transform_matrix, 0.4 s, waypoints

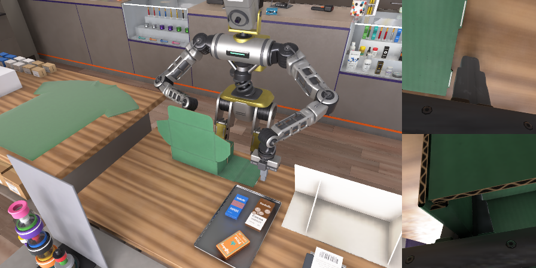R 455 -141 35, 53 -2 -85, 3 100 0, 9. L 469 284 17, 0 0 -100, 3 100 0, 0. Base. Camera 1355 516 892, -70 -42 -58, -48 87 -4
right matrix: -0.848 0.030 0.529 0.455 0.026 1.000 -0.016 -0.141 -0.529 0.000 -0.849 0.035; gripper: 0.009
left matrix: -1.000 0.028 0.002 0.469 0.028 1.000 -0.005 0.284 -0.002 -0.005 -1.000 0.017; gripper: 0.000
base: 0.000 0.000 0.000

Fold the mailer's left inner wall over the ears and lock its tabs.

right matrix: -0.850 0.026 0.526 0.455 0.016 1.000 -0.025 -0.141 -0.526 -0.013 -0.850 0.030; gripper: 0.007
left matrix: -0.999 0.037 0.004 0.468 0.037 0.999 -0.004 0.268 -0.004 -0.003 -1.000 0.012
